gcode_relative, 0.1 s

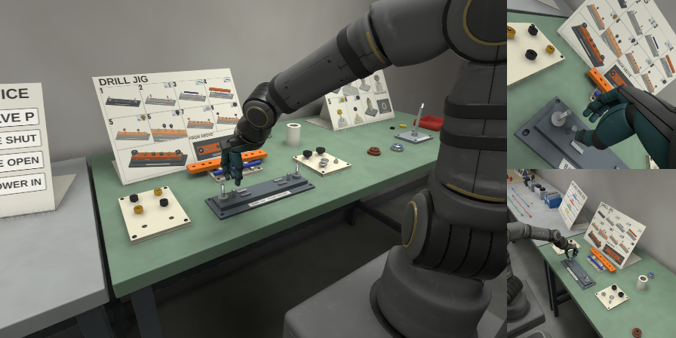R 453 124 70, 0 -1 -100, 100 -1 0, 22, tips 13 22 105, 20 57 105, 5 58 105. Base. Camera -49 383 369, 76 -48 -44, -53 -85 0

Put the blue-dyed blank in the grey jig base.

G91 G1 X15.3 Y-9.9 Z4.6 A0.0 B0.0 C0.0 S36.2
